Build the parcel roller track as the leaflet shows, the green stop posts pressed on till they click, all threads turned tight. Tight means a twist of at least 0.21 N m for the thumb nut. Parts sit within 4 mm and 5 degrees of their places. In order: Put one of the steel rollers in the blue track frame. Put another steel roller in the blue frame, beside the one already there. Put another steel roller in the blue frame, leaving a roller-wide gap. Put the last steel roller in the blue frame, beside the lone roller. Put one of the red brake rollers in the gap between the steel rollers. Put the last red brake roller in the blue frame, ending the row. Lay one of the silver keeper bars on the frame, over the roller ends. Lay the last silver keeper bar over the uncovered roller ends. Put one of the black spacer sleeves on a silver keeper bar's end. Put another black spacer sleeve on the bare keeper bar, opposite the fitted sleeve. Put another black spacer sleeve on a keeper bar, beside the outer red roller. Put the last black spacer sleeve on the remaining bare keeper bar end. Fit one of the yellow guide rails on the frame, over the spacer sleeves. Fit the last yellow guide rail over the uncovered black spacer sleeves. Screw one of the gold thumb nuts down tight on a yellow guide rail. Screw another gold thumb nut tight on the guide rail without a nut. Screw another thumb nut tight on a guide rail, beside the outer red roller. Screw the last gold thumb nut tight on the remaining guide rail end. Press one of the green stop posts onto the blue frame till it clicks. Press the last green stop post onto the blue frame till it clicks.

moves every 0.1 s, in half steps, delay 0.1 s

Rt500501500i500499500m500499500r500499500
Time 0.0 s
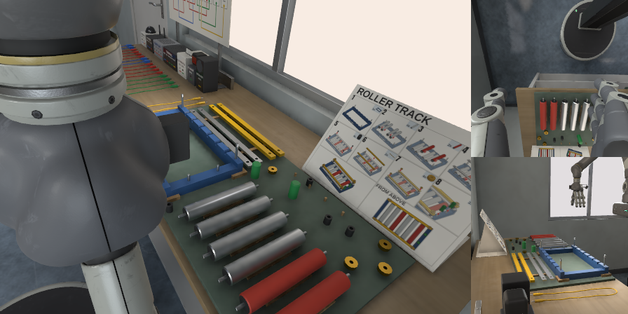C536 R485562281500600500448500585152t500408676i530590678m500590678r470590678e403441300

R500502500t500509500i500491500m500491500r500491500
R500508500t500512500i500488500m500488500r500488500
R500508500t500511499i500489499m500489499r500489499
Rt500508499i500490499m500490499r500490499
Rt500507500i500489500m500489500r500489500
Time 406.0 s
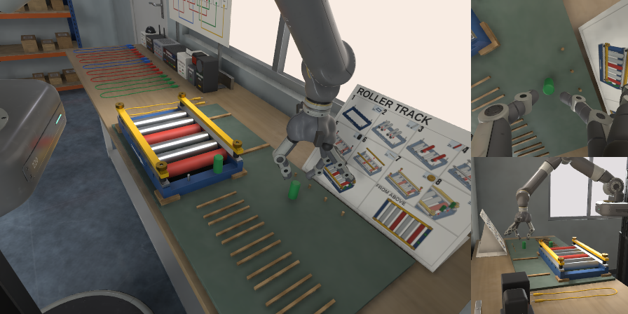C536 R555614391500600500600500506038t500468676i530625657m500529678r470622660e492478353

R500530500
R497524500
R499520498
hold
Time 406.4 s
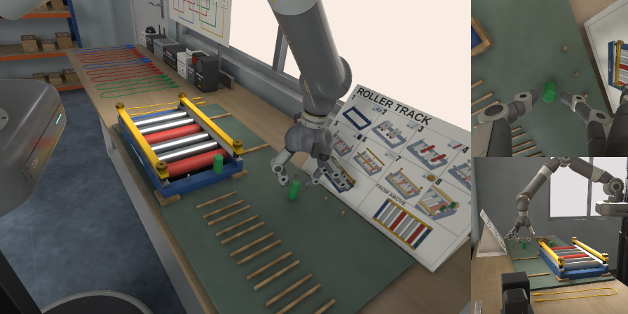C536 R555621390500600500600500506038t500468676i530625657m500529678r470622660e494483354

R500502500
hold
hold
R500502500t500505500m500495500r500503497
R500504500499498498500
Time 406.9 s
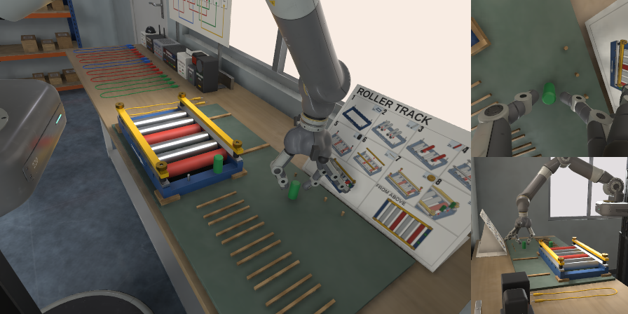C536 R555622390500600500600500506038t500468676i530625657m500529678r470622660e494483354

Rm500495500
R500502500500500500500t500505500m500495500
Rt500505500m500495500
Rm500495500
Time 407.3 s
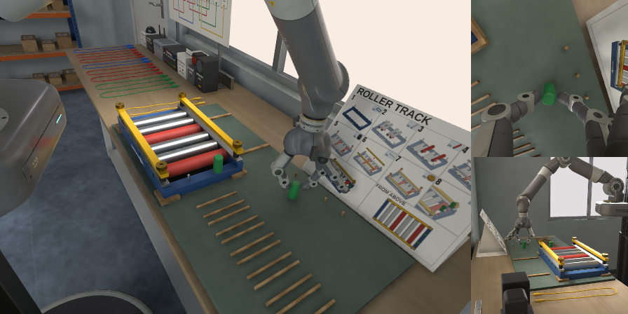C536 R555623390500600500600500507028t500473676i530625657m500524678r470621660e494484355

R500498500t500499500m500499500
Rt500507497i500497503m500487495r500502498
Rt500516494i500493506m500475489r500498501
Rt500523491i500493506m500467484r500495504
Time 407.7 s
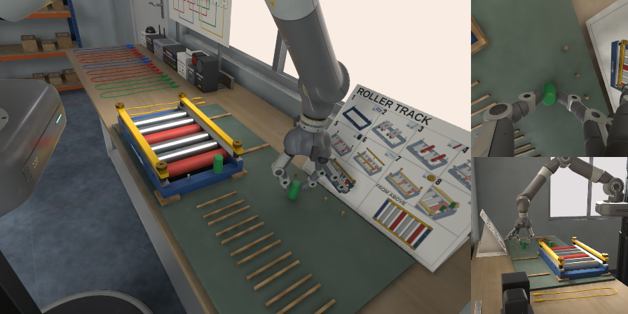C536 R555623390500600500600500506022t500475676i530624657m500521678r470621660e494484355

R500498500i500492506r500493505
R499486498t500522491i500492506r500495504e499492490
R494472500i500492506m500467484r500497502
R477468498i500492505
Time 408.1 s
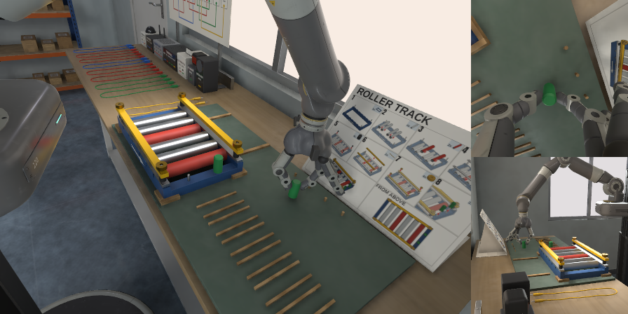C536 R555622390500600500600500507019t500477675i530615665m500520677r470609670e494483354

R456468501i500492505r500500499
R429470503500504500500i500493504r500501499
R409472501500508500500i500493504
R396476501498508501500
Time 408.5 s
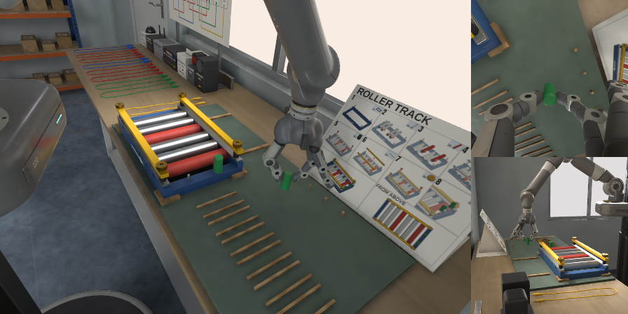C536 R545615390501600500600499505019t500477675i530605671m500520677r470604673e488473353

R393480501498508501500i500495502
R393484501500508503500
R393484501500508503500i500497501
R393484501498510501500i500496502
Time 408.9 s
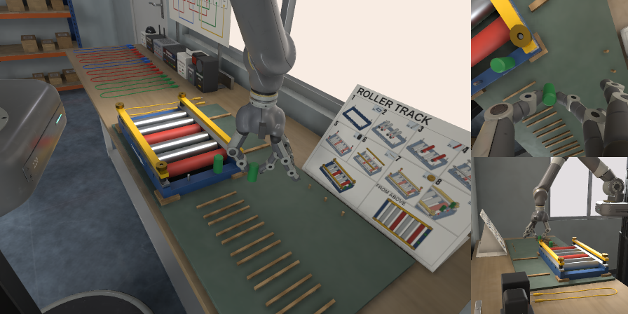C536 R522610391501600500600499499019t500477675i530598675m500520677r470603673e476461355

R393484501498510501500
R395486503501508502500
R401488500501506502500
R418492499498506501500
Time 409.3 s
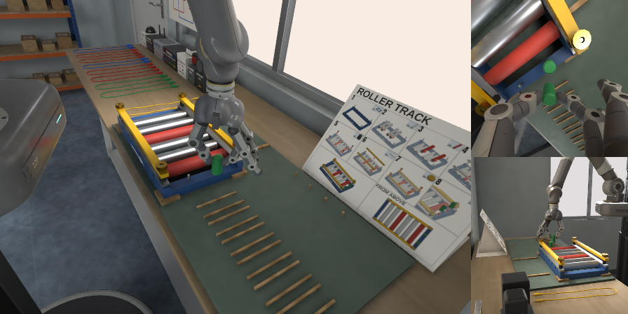C536 R501607391501600500600499492019t500477675i530595676m500520677r470603673e463451357

R436498502
R462508501
R483514499
R494512500
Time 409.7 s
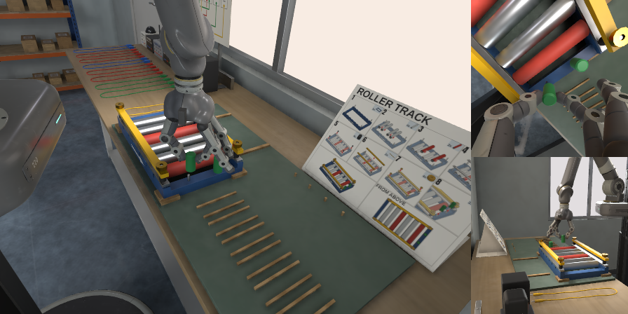C536 R484606391501600500599499489019t500477675i530594677m500520677r470603673e455448360

R498504501501500502500
hold
hold
hold
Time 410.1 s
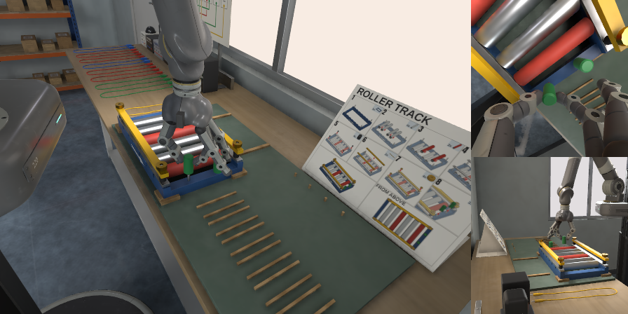C536 R483608391500600500599500489019t500477675i530594677m500520677r470603673e456449360

R500502500499500498500
R500504500
R498504501499500498500
R498504501497500497500
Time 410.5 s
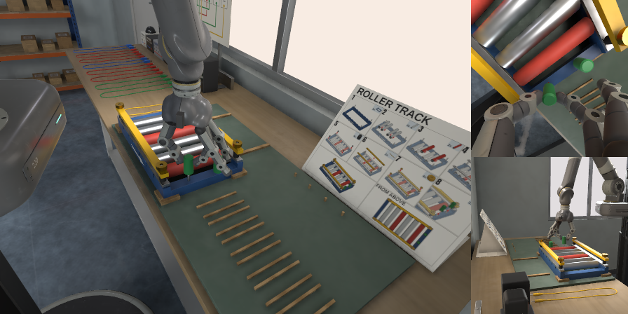C536 R483608391501600500599499489019t500477675i530594677m500520677r470603673e456449361

R499508498
R497510500
R502512499
R502512499
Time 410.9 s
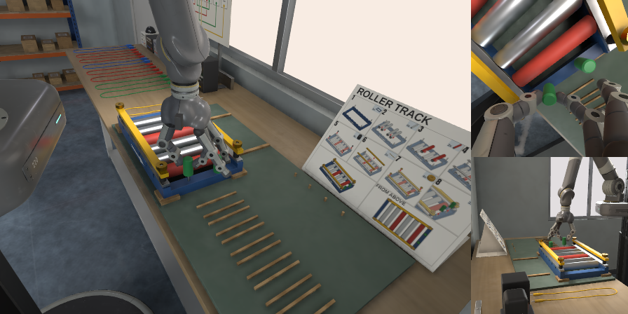C536 R483610391502600498599498489019t500477675i530594677m500520677r470603673e456450364

R500510500
R500510500
R500512500
R500512500
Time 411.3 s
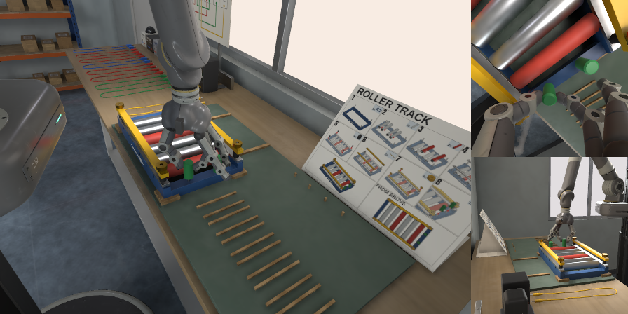C536 R483612391502600498599498489019t500477675i530594677m500520677r470603673e457452365

R500510500
R498508501
R498506501
hold
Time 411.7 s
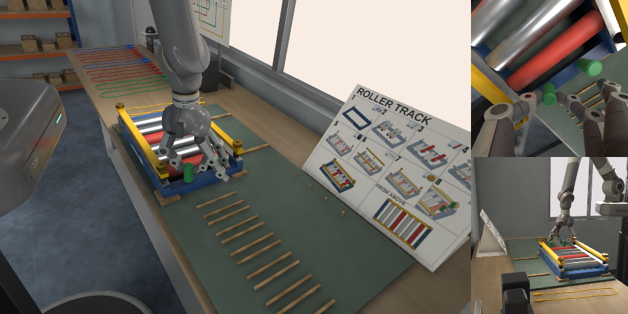C536 R483615391502600498599498489019t500477675i530594677m500520677r470603673e458453367

hold
R499502498
R500506500
R500508500
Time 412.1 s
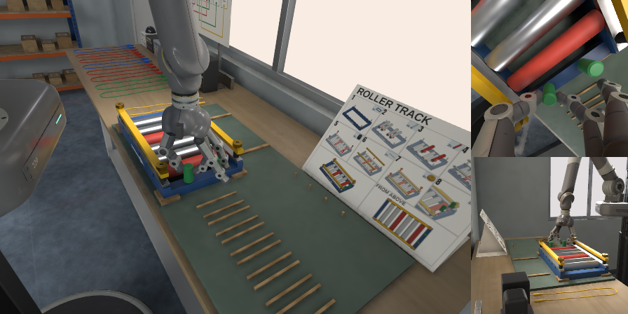C536 R483616391502600498599498489019t500477675i530594677m500520677r470603673e458453367

R500510500
R500514500
R500516500
R500514500
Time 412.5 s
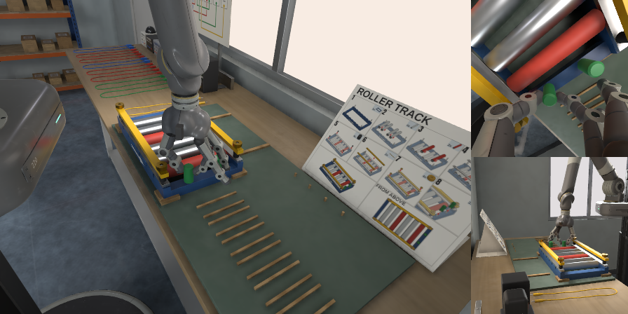C536 R483616391502600499599498489019t500478675i530594677m500520677r470603673e459454368

hold
R500508500
R500502500
R500496500
R500492500
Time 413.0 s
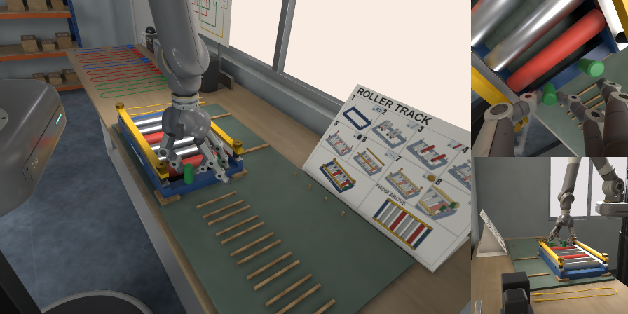C536 R483616391502600498599498489019t500478675i530594677m500520677r470603673e459454368

R500490500
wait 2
R500494500t500511496m500483493r500503499
R500496500t500501500m500499500r500501500
Rt500499500m500501500
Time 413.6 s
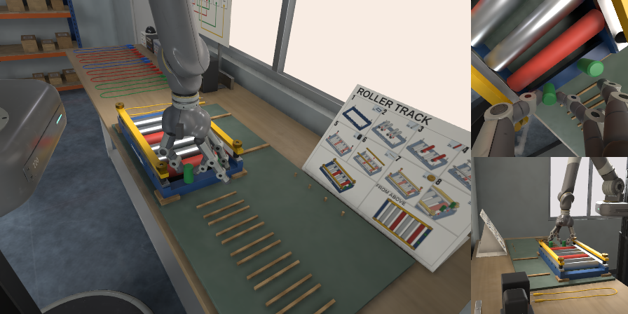C536 R483616391502600498599498489019t500477675i530594677m500520678r470603673e458453367

Rt500497500m500502500
Rt500497499m500503499
Rt500494500i500509496m500507500r500506496
Rt500494500i500517491r500508495
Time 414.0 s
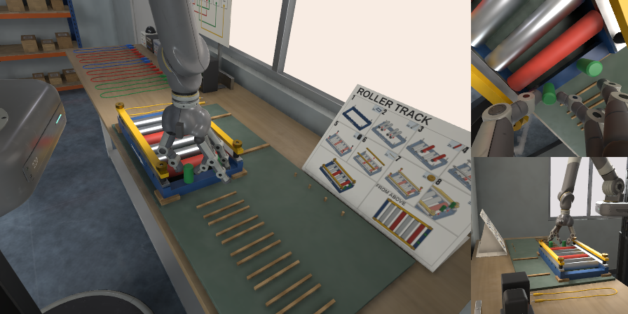C536 R483615391502600498599498489027t500473675i530595677m500523678r470603674e458453367

Rt500496500i500517490r500515489
R499498498t500496500i500515490m500505500r500511492
R499486498t500488500i500513490m500512500r500514489
R500470500t500484500i500511491m500516500r500512490
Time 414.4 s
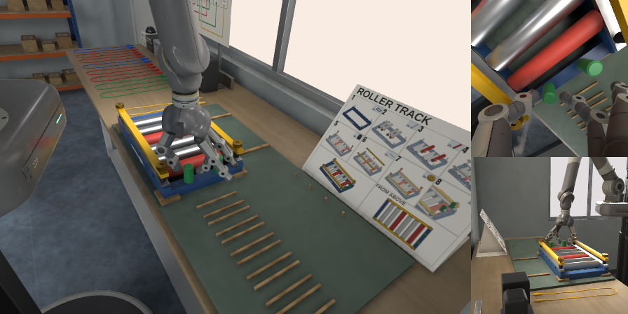C536 R483615391502600498599498489037t500468676i530613667m500529678r470612668e458453367

R496454501r500509492
R490444501i500504496
R481438503m500503500r500505496e464462455
R471436503500500503500r500505496e456462451
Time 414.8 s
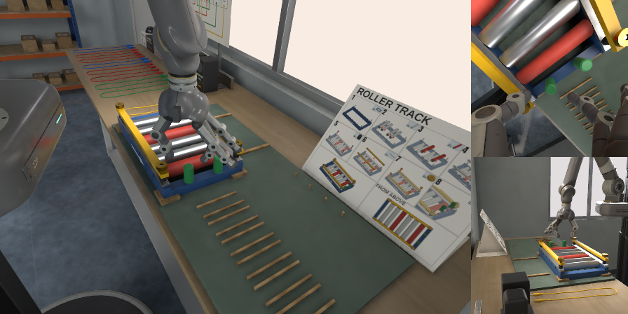C536 R482605392502600499599498489067t500454676i530623658m500544678r470619662e452447361

R460430505e440462451
R448426507501500502500i500501500r500504497e432462450
R446430507501500502500
R450438506501500504500
